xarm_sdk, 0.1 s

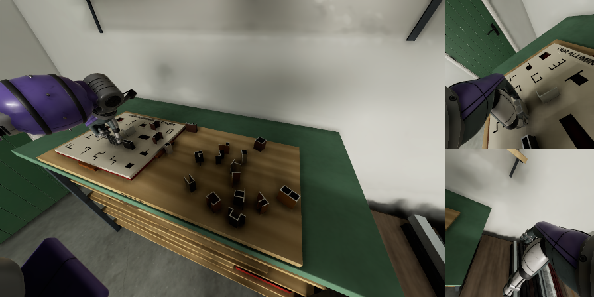R 369 -340 365, 0 0 -100, 97 -26 0, 96, tips 15 -12 123, 21 106 124, 4 106 125, -13 107 122. L 401 611 57, 2 1 -100, 14 -99 -1, 19, tips 14 -23 124, 15 -71 126, 6 -44 66, -10 -42 59. Base. Head 27 40. Camera 184 39 391, 68 35 -64, 45 -89 0
right.set_servo_cartesian([369.4, -339.9, 365.0, 179.9, -0.2, 75.1])
right.set_gripper_position(850)
right.move_thumb(15.0, -12.0, 123.1)
right.move_index(21.1, 105.6, 124.2)
right.move_middle(3.9, 106.3, 125.3)
right.move_ring(-12.5, 106.7, 121.6)
left.set_servo_cartesian([400.9, 611.4, 57.5, -179.7, -1.0, 8.1])
left.set_gripper_position(168)
left.move_thumb(13.5, -23.3, 124.4)
left.move_index(14.8, -70.8, 125.7)
left.move_middle(6.3, -43.8, 66.0)
left.move_ring(-10.1, -42.1, 58.8)
base.move(0.0, 0.0, 0.0)
head.move(27.0, 40.1)

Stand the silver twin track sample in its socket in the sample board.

right.set_servo_cartesian([369.3, -339.7, 365.3, 179.8, -0.2, 75.1])
left.set_servo_cartesian([400.9, 611.4, 57.6, -179.7, -1.0, 8.1])
left.set_gripper_position(214)
left.move_thumb(14.5, -19.3, 124.4)
left.move_index(14.8, -74.8, 125.7)
left.move_middle(6.3, -43.8, 69.0)
left.move_ring(-10.1, -41.0, 61.8)
head.move(27.0, 40.0)
